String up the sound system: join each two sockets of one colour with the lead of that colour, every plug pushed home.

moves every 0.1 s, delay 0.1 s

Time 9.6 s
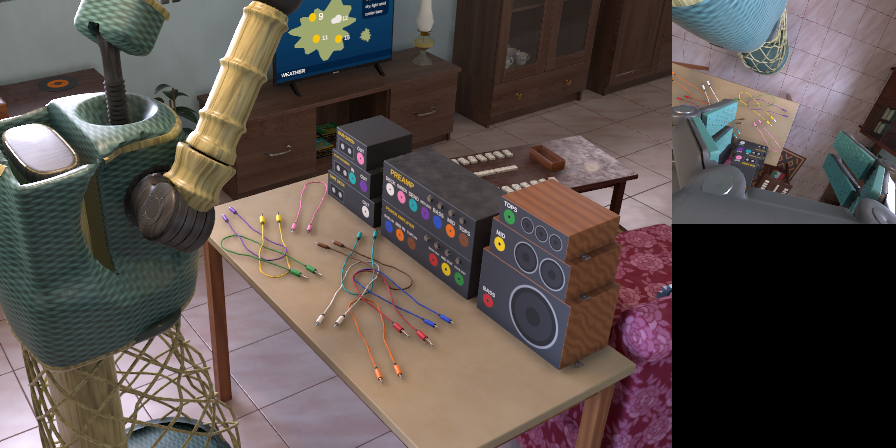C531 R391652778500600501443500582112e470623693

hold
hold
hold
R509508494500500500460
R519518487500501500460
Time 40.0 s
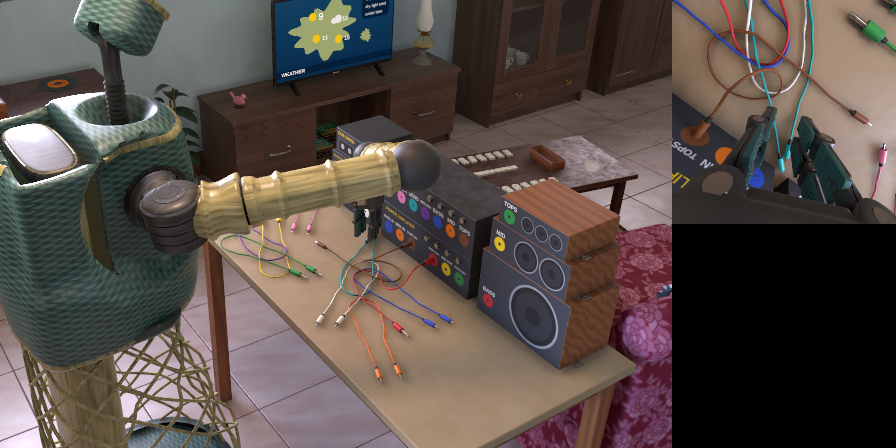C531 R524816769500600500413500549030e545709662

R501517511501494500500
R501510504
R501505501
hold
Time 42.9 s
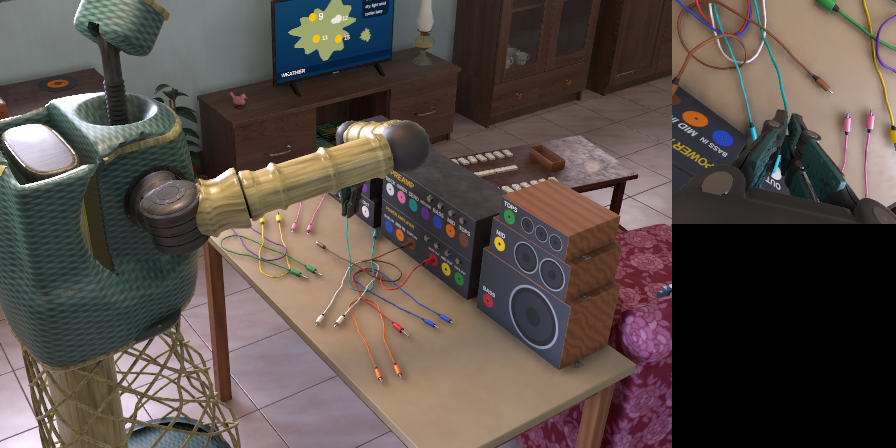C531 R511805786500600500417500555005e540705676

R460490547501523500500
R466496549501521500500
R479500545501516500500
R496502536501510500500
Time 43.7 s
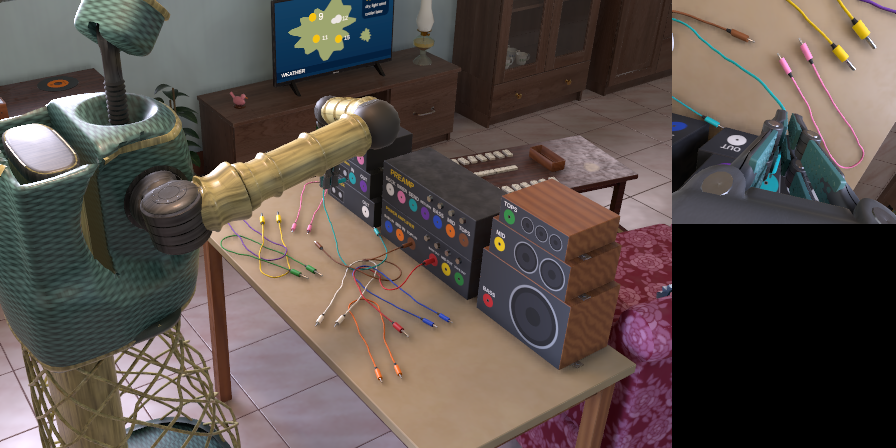C531 R498802816500600500445500584005e525705706

hold
hold
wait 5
R500500499
hold
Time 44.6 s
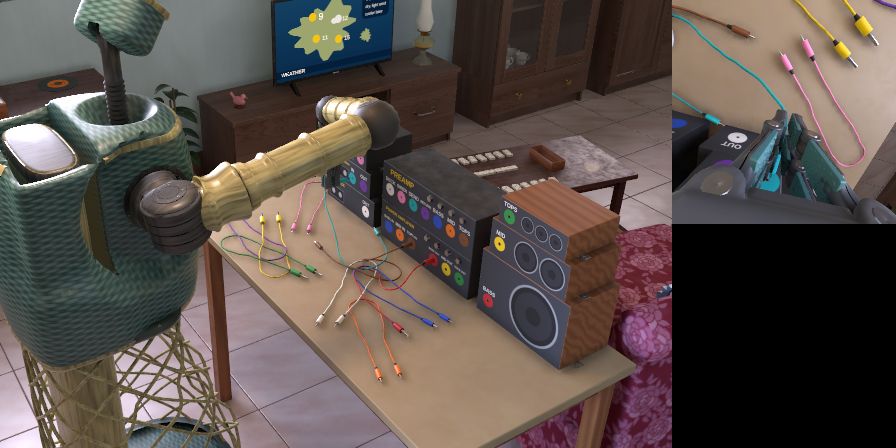C531 R498802817500600500445500583005e525705706

R500500500
hold
hold
R501500501500502500500
R502500501500504500500
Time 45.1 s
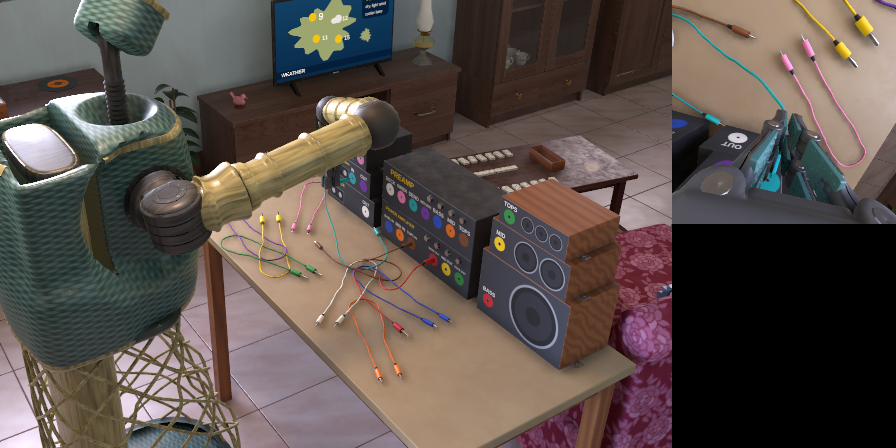C531 R499802816500600500445500584005e525705706

R503500501
R503500502500501500500
R504500503
R504500503
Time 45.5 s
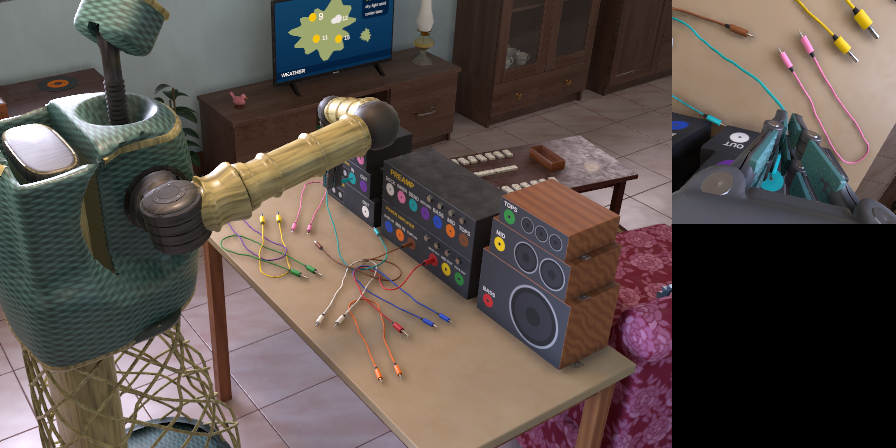C531 R500802817500600500448500585005e525706707

R503500502
hold
hold
R504500502
R507499504
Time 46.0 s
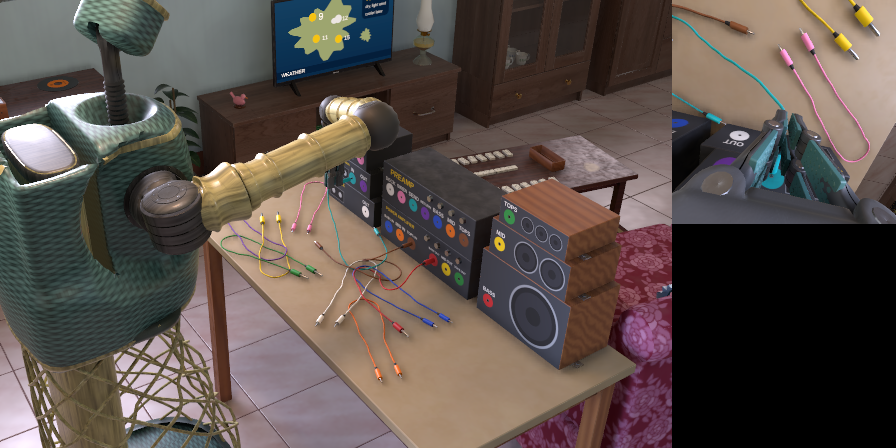C531 R501802818500600500448500585005e525706707

R508499505500501500500
R508500505
R508500505
hold
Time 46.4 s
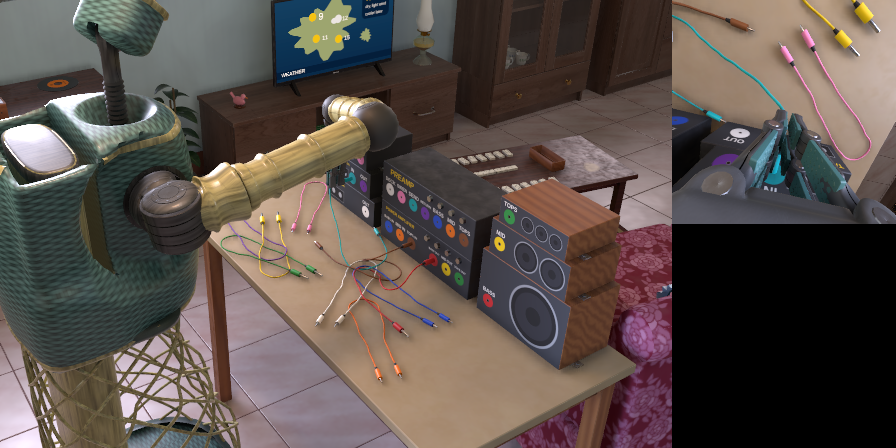C531 R502802819499600499448500586005e524707708

hold
R502500501
R500500499501500499524
hold
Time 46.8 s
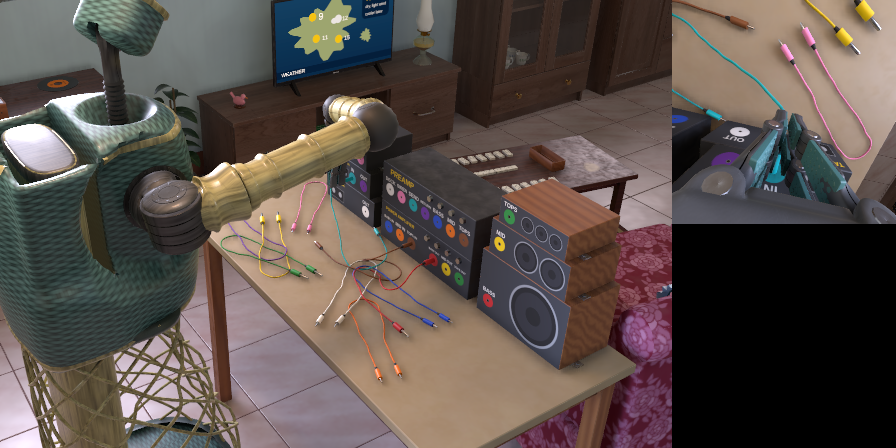C531 R503802819499600500448500586005e524708708

R499499499
hold
R499498500500501500500
R498491498500507499500
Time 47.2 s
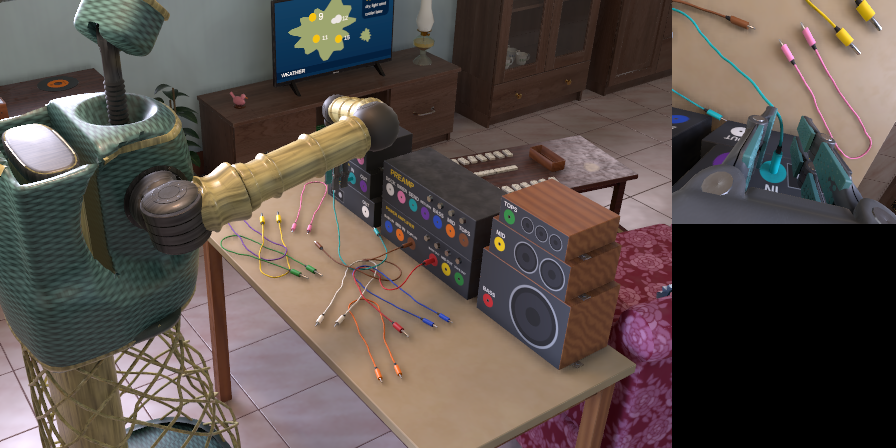C531 R503802819500600500448500586030e525707707

R495483494500514499500
R492479490501524498500
R492480487501532498500
R492483484500536498500
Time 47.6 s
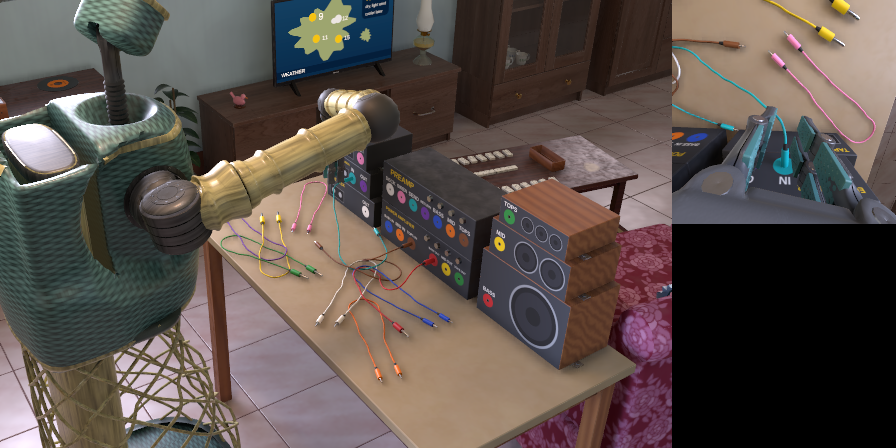C531 R500795816502600501474500596030e525701705

R493486483499536497500
R493489484499536497500
R493491484499537498500
R494492483499537498500
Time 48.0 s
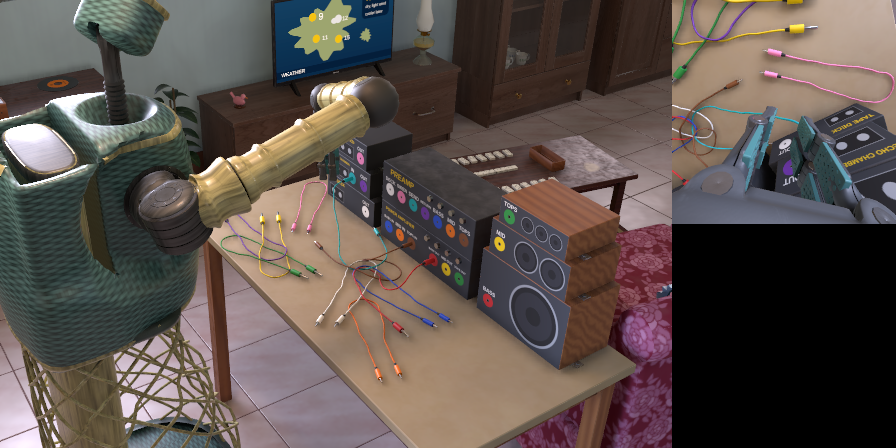C531 R497789809506600498528500596030e523690702

R496493483499536497500
R496495482498536498500
R495495483497536498500
R497497483497536498500
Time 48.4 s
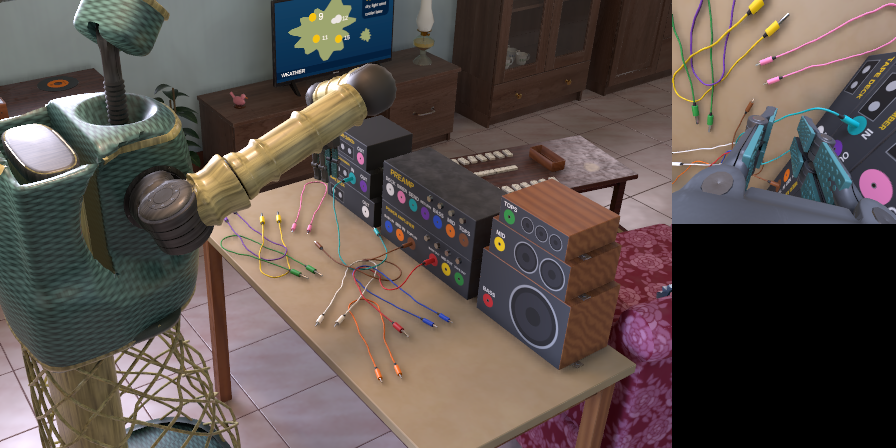C531 R495787801507600493574500567030e521681700

R498497483498537499500
R499499483498537499500e496486495
R499499483497536500500e495486496
R500500483497536500500e498489494
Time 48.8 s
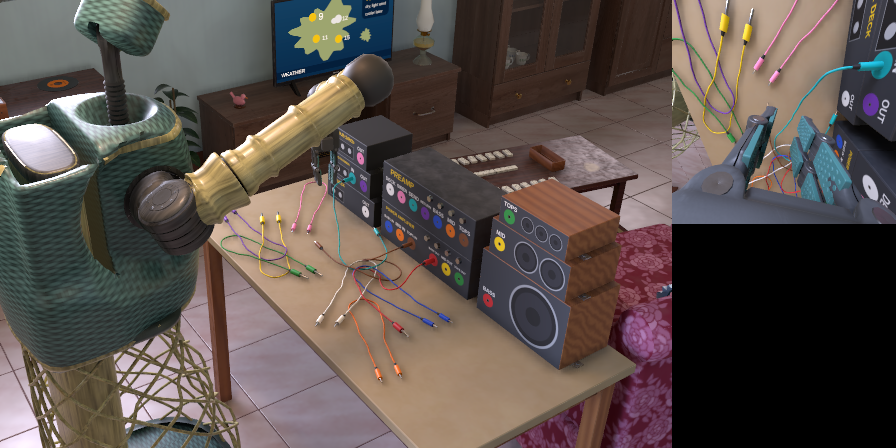C531 R494786793503599487598500518030e519675698

R501500484497536500500e500491492
R502502484497536501500
R503502484497536501500
R505503485497537501500
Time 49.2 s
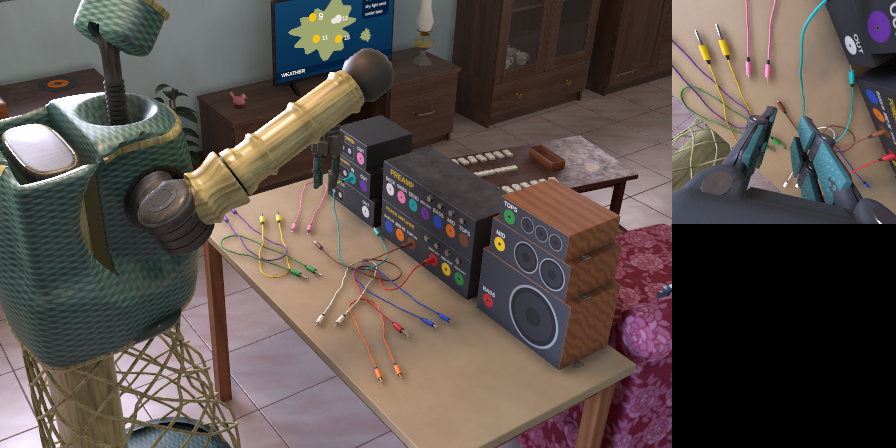C531 R495787786493598483593500464030e519670695

R505504486498536501500
R506505486498536502500
R507504486498536502500
R507505487499536502500e503491484
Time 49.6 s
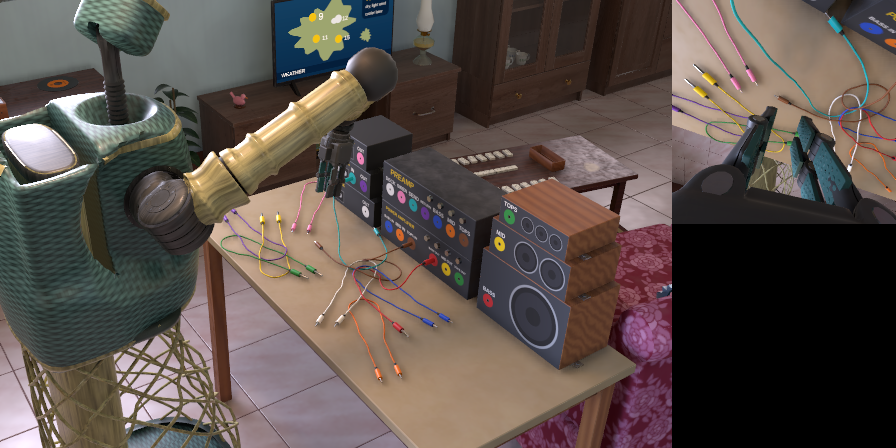C531 R497789780482598487560500420030e521668689

R508506488499536503500e502491484
R509507489499536503500e503493484
R511507490500536502500e502492484
R512507490500536502500e507497479
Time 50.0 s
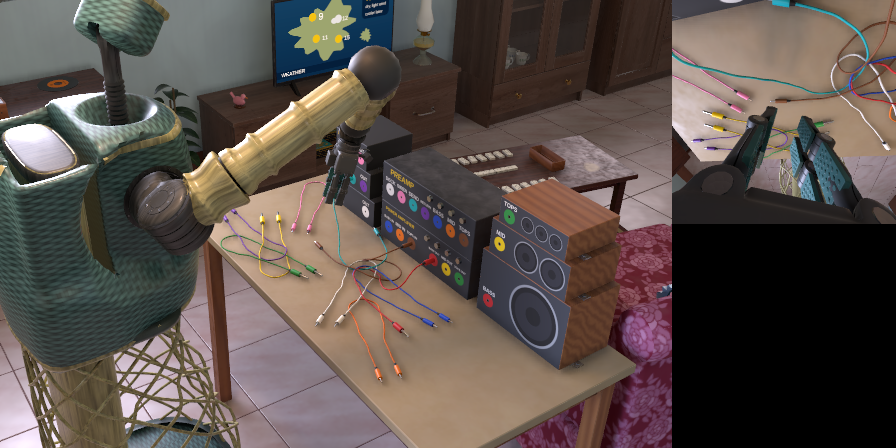C531 R501791775474597498509500400030e522664682

R512508490500536503500e510501477
R513509491501536503500e510502476
R514509493502536502500e507500479
R514509493502536502500e501494486
